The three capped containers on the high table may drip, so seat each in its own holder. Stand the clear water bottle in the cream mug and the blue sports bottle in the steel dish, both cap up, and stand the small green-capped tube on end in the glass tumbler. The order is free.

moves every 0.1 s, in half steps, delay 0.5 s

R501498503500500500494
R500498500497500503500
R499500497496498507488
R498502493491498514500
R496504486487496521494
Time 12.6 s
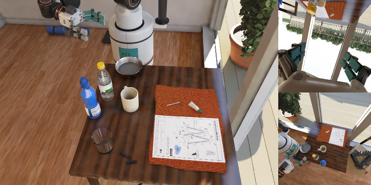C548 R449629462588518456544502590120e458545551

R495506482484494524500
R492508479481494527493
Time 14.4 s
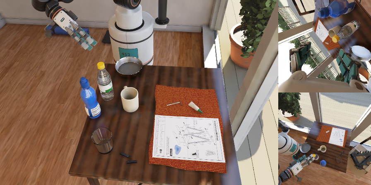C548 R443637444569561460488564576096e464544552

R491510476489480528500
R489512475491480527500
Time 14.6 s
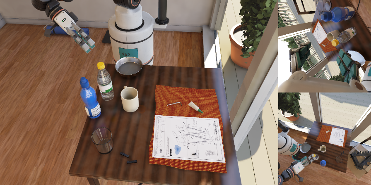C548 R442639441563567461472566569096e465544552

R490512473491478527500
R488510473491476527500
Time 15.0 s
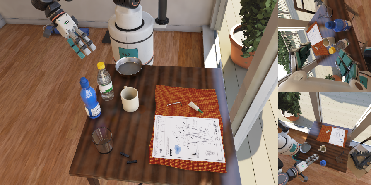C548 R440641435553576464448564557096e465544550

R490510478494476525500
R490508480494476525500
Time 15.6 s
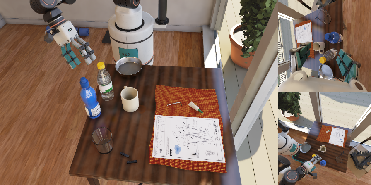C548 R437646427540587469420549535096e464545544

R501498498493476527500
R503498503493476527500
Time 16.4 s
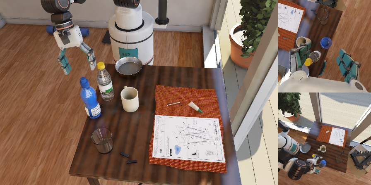C548 R435648422513595472401513497096e467545544

hold
hold
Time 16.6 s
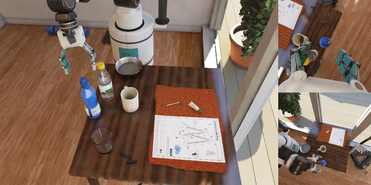C548 R436649422506596471401503489096e469544546

hold
hold
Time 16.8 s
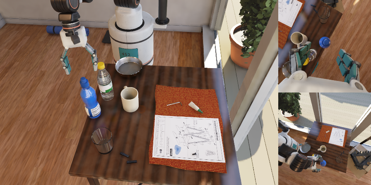C548 R436649422504596471401500486096e469544546

hold
R500496506
hold
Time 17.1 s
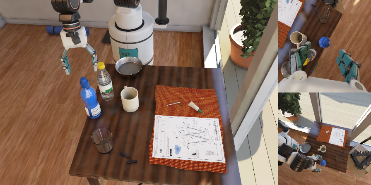C548 R436649422504596471401500486096e469544546

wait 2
R499510497
R501526492
R502544486
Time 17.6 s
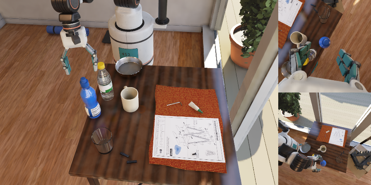C548 R436649423504596471401500486096e469544546

R502558482
R503570478
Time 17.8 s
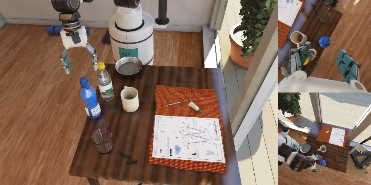C548 R436649423504596471401500486096e469544546

R503572478
R503560484
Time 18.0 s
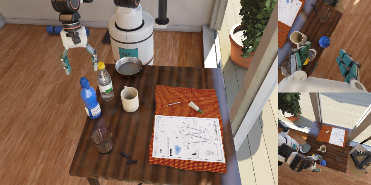C548 R436651422504596471401500486096e469545544

R501544490
R502528494
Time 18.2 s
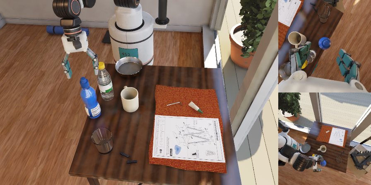C548 R436655421504596471401500486096e468545542

R501516496
R500506500
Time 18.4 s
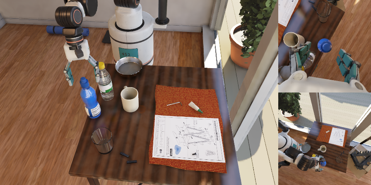C548 R437663418504596471401500486096e466548535

R499500502
hold
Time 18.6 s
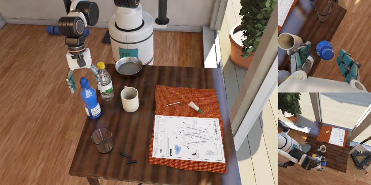C548 R437671415504596471401500486096e465550530

R499498502500500500460
hold
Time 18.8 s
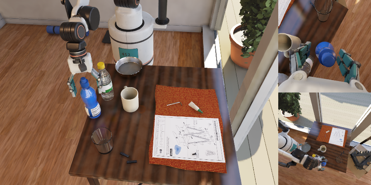C548 R437675414504596471401500486096e464551527

hold
hold
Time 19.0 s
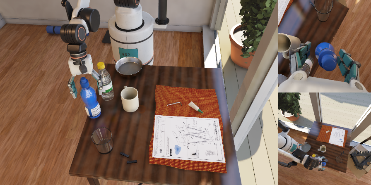C548 R437676414504596471401500486096e464552526

hold
hold
hold
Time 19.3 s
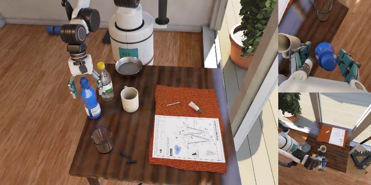C548 R437676414504596471401500486096e464552526

hold
hold
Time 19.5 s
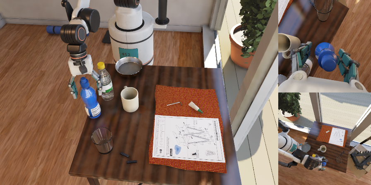C548 R437676414504596471401500486084e464552526

R499496502500500500504
hold
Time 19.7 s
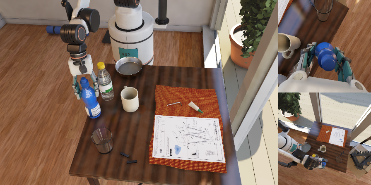C548 R437676414504596471401500486063e464552526

hold
hold
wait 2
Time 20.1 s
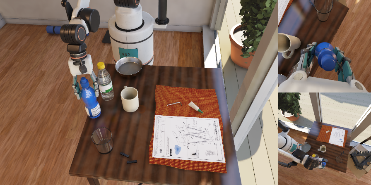C548 R437676414504596471401500486063e464552526

R501474503
R501452503
R501444504
R501446504
R499464502
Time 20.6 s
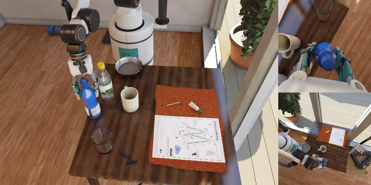C548 R437676414504596471401500486063e464552526

R499486502
hold
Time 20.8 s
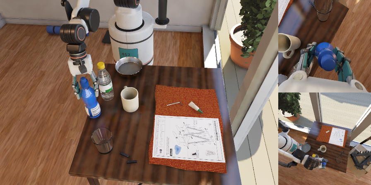C548 R437674414504596471401500486063e464551527

hold
R491492514
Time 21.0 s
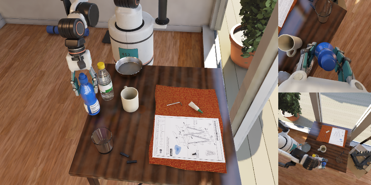C548 R437667414504596472401500486063e465549532

R482490530
R471490549500496500500
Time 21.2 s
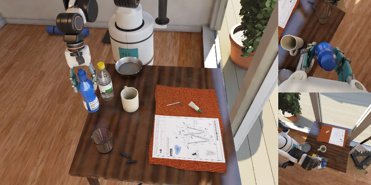C548 R437665414504596471401500486063e466549532

R462490565
R457488579500496500500
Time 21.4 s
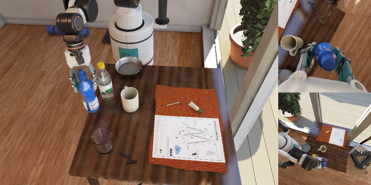C548 R437665414504596471401500486063e466549532

R462486589500496500500
R476486597499496502500
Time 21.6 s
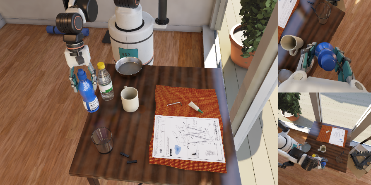C548 R437665415504596471401500486063e466549533

R495484599499496502500
R521484595
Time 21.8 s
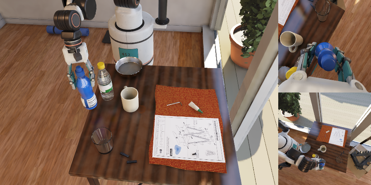C548 R432664421505596471401500484063e465547539

R543484588
R560484579
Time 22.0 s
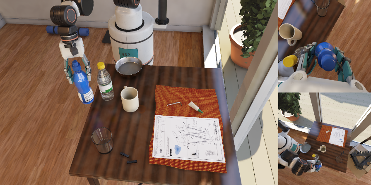C548 R429663428505596471401500483063e465546542

R574486571500502500500
R581488560501504498500
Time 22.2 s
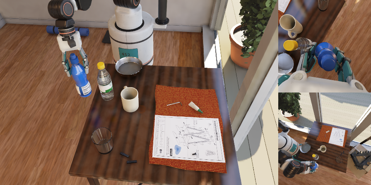C548 R425662439506596471402500481063e467544549

R584488557
R585488555501502498500
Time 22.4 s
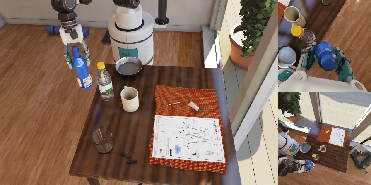C548 R427661449506595471402500480063e471542558

R586488553500504500500
R586490553
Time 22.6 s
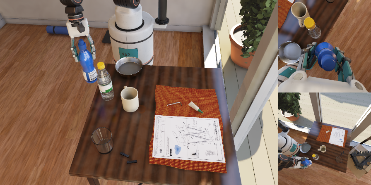C548 R433660458505596471402499481063e477541568

R584494553499502497500
R575498548499504497500
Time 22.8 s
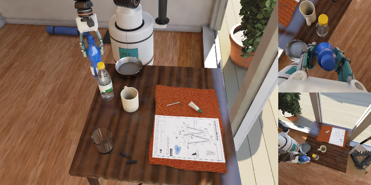C548 R442659465505596471402499482063e481542578

R563502540
R544508527
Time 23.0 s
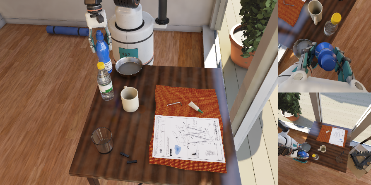C548 R452658471504596471401500483063e484543588

R526510517
R512504508501500498500
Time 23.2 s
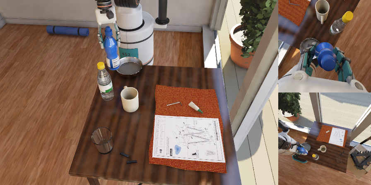C548 R461657477503596471401499485063e485546599

hold
hold
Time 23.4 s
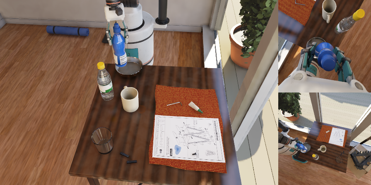C548 R470658483503596471401499486063e483549608

hold
hold
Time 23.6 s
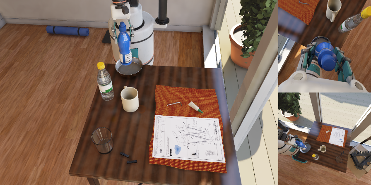C548 R475659486503596471401499487063e480551613

R498510499
R498528499
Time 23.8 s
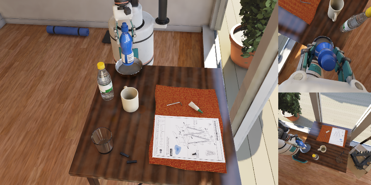C548 R477660487504596471401500487063e479551613

R500540500
R499542502
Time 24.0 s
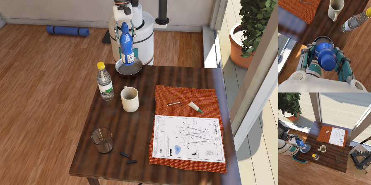C548 R477660487504596471401500487063e479551613

R499534504
R499520504
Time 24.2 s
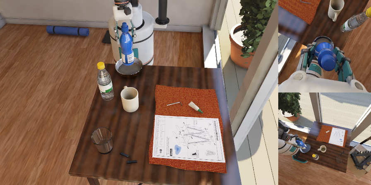C548 R477661487504596471401500487063e479550611

R499506504
hold
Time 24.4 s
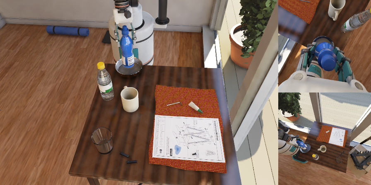C548 R477667486504596471401500487063e479548606

hold
hold
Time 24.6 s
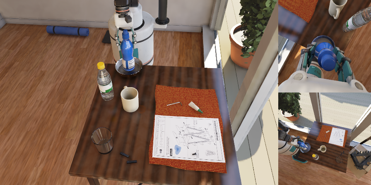C548 R477670486504596471401500487063e479547603

R499500502500500500527
hold
